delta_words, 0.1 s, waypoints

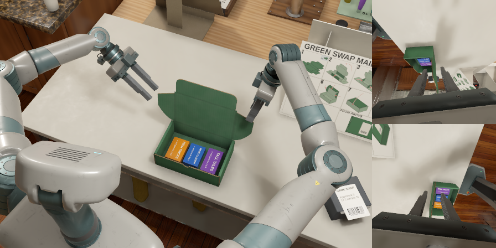R 203 1056 793, -23 97 -1, -38 -10 -92, 44. L -140 1109 930, 67 66 -34, 37 10 92, 44. Base. Camera 1299, -1 82 58, 100 1 0

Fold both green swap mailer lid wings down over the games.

R left 10 down 51 near 3 tipnear 1 ccw 1 L right 33 down 34 near 20 tipleft 1 B500500500
